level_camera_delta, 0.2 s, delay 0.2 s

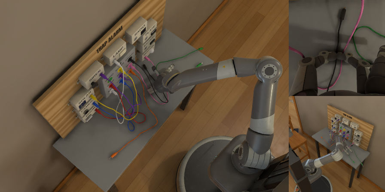R 110 1483 686, -21 91 36, 78 -7 63, 0, tips 0 -12 159, 30 125 157, 0 8 162, -30 124 158. Base. Camera 1490, 2 92 38, 100 -3 0

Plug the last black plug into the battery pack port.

R499502500499500502500t500509495i500493506m500485491r500493506 B500500500
